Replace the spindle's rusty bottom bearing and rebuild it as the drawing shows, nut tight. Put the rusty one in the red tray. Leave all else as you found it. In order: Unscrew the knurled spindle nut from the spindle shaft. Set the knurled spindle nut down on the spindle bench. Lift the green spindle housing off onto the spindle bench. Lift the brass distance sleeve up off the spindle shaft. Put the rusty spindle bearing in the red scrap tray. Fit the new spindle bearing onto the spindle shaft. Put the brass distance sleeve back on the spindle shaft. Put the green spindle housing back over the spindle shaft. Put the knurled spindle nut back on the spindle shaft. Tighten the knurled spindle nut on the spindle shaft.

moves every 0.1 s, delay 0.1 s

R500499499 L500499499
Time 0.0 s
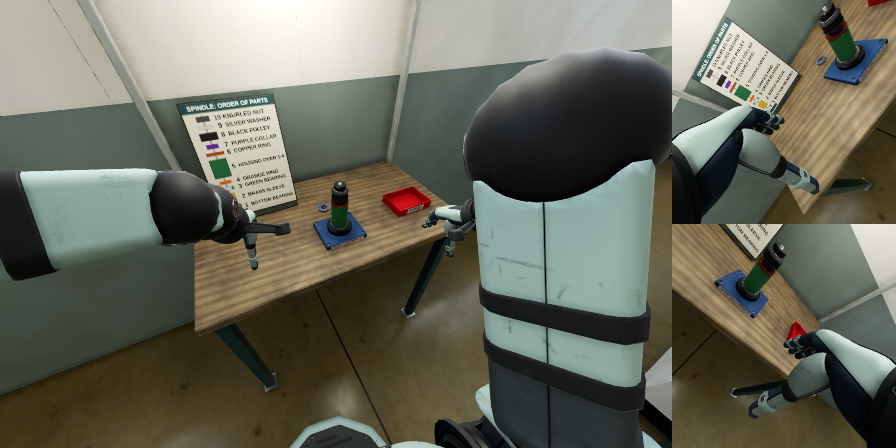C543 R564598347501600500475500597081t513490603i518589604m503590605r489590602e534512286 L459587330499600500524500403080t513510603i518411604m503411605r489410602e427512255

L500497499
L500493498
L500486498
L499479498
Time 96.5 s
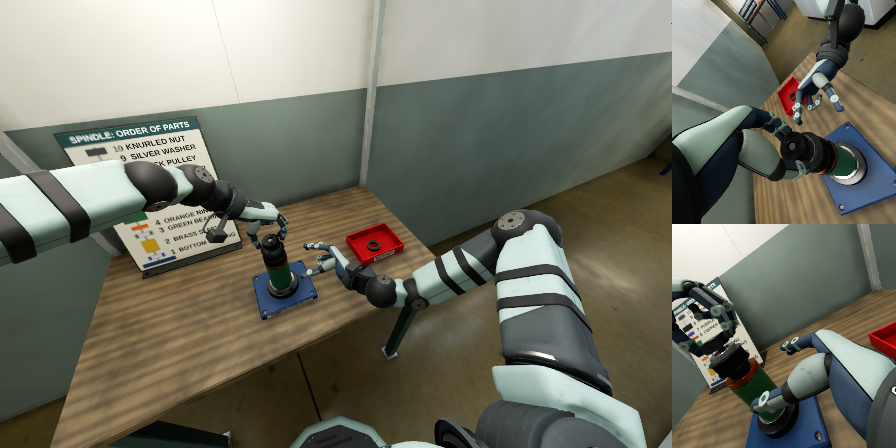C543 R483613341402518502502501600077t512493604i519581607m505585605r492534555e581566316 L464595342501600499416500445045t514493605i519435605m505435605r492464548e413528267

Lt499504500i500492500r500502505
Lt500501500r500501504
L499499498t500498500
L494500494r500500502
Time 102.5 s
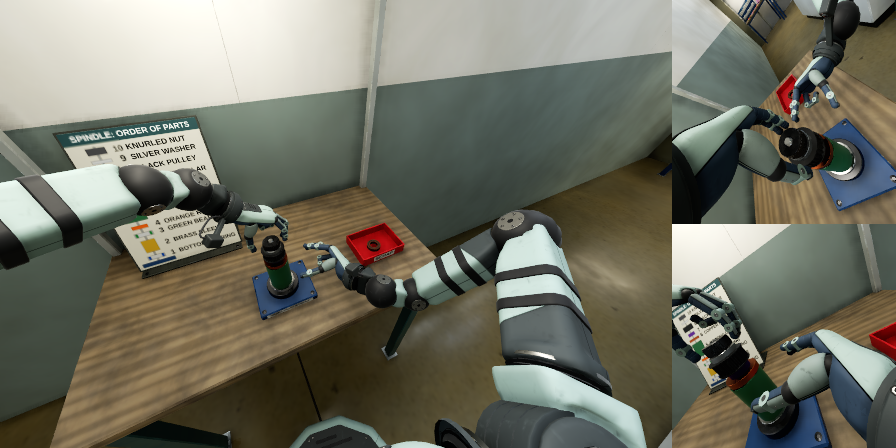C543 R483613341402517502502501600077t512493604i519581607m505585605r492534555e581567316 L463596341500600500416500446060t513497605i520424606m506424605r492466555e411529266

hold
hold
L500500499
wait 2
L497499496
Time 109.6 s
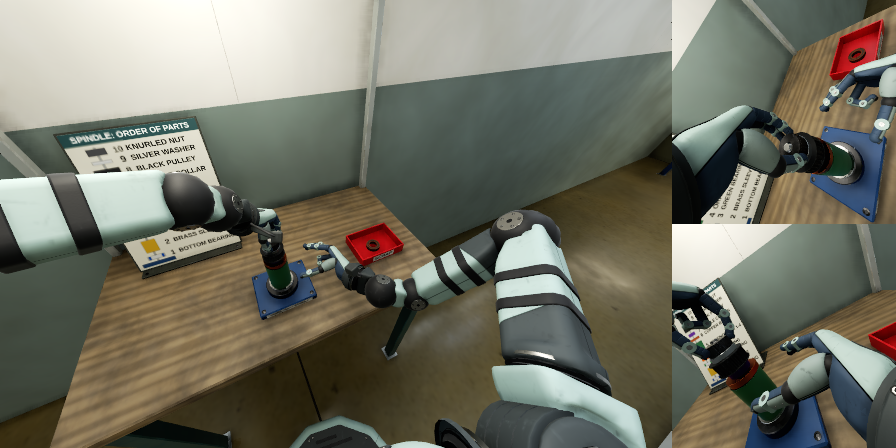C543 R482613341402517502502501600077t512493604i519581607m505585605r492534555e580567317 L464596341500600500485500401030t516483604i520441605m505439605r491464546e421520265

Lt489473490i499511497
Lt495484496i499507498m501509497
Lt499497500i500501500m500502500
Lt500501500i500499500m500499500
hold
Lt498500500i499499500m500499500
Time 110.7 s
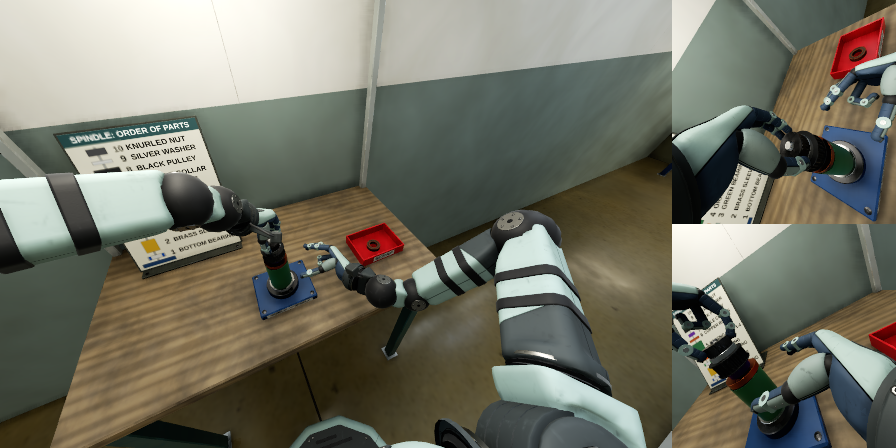C543 R483613341402517502502501600077t512493604i519581607m505585605r492534555e581567317 L463596341500600500485500401041t516488605i520435605m505434605r491464547e421520264

Lt498505500i500494500m500495500r501501505
Lt499501500i500499500
L500497499r500501503
L498490499t500499500r500501502
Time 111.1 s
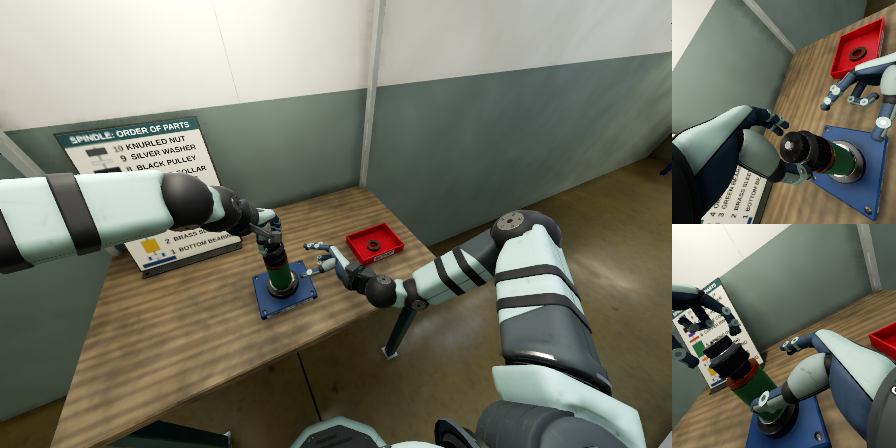C543 R483613341402517502502501600077t512493604i519581607m505585605r492534555e581567317 L464596341500600500485500401059t513497604i520425605m505426605r492466553e421520264

L497482499500501500500
L496476497500503500500
R501497499 L491475493500508500500
R504492498 L483478487500515500500
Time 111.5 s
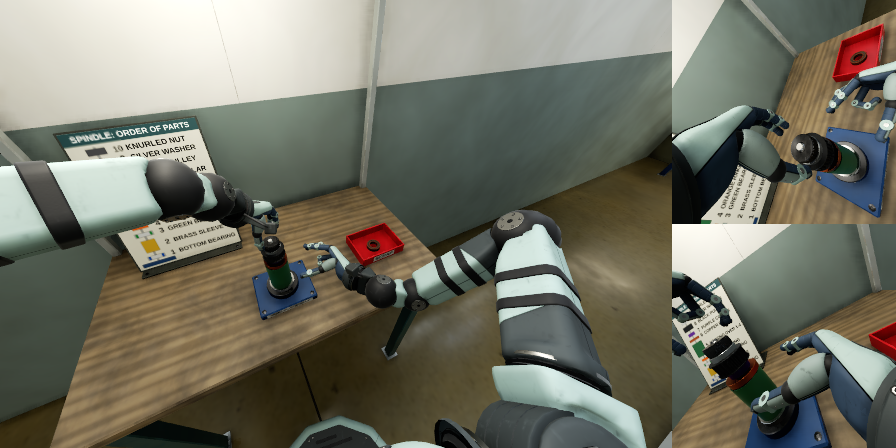C543 R483613341402517502502501600077t512493604i519581607m505585605r492534555e581567316 L462589341500600500483500401058t513496604i520425605m505426605r492466555e421518261

R508486498 L475481481500523500500
R513480498 L469485477500529500500
R517475498 L466487476500532499500
R519474498 L467487476500532499500
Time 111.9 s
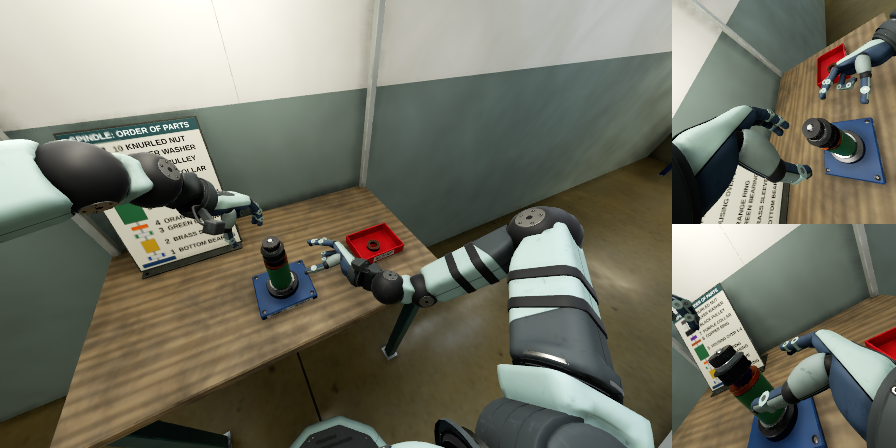C543 R486607341402517502502501600077t512493604i519581607m505585605r492534555e586562313 L453581334499600500453500412058t513496604i520425605m505426605r492467555e408519251

R517476498 L472489479500527500500
R514481499 L480492485500520500500
R509487500 L488495491500512500500
R504494500 L495498496
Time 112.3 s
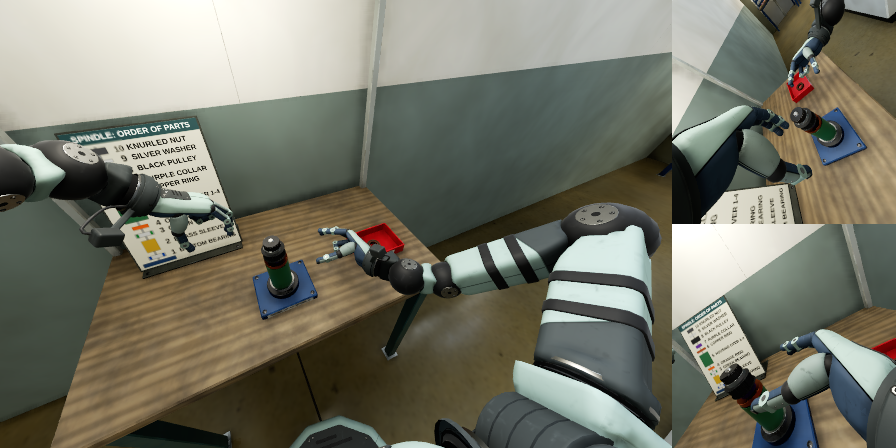C543 R494597341402517502502501600077t512493604i519581607m505585605r492534555e596554305 L440576326500600501422501438058t513496604i520425605m505426605r492467555e400523243

L499500499500501500500
L500500499
hold
hold
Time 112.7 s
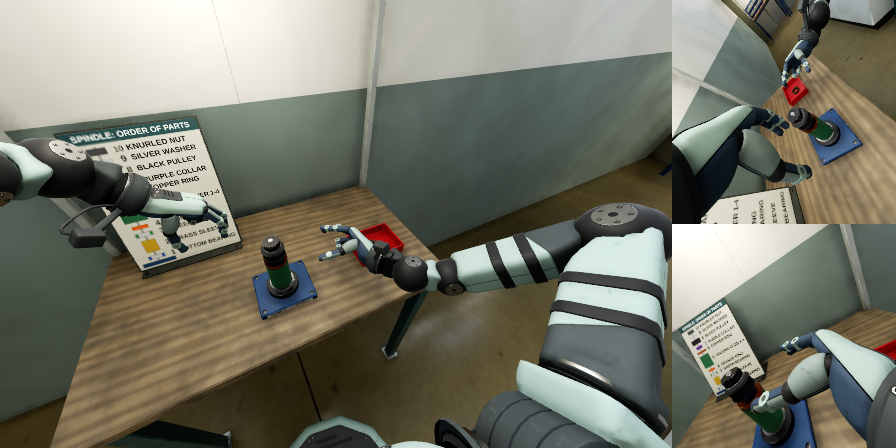C543 R495596341402518502502501600077t512493604i519581607m505585605r492534555e597553303 L439576325500600500419501442058t513496604i520425605m505426605r492467555e399523243

hold
R501499498 L502500499
L503500499
hold
hold
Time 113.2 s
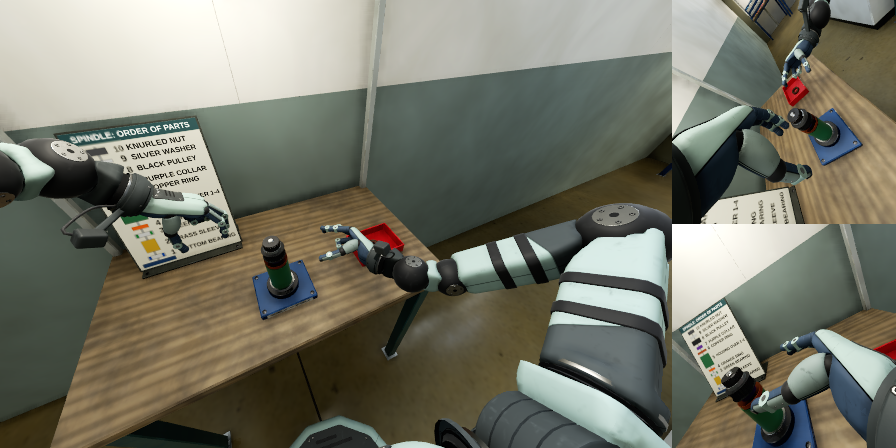C543 R495596341402518502502501600077t512493604i519581607m505585605r492534555e597553303 L439576325500600500419501442058t513496604i520425605m505426605r492467555e399523243

hold
hold
hold
hold
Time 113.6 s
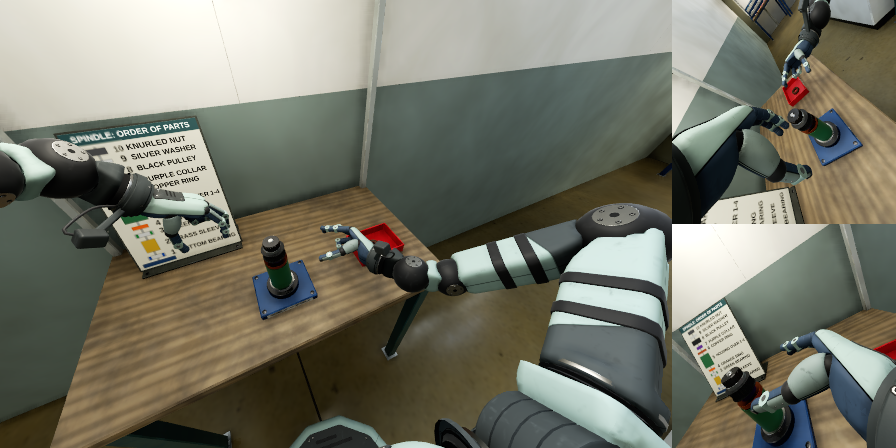C543 R495596341402518502502501600077t512493604i519581607m505585605r492534555e597553303 L440576325500600500419501442058t513496604i520425605m505426605r492467555e399523243

hold
hold
hold
hold
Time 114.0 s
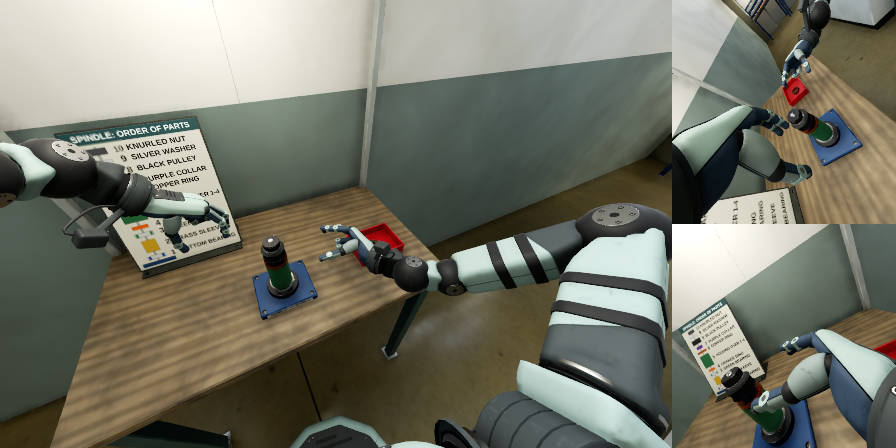C543 R495596341402518502502501600077t512493604i519581607m505585605r492534555e597553303 L440576325500600500419500442058t513496604i520425605m505426605r492467555e399523243

done
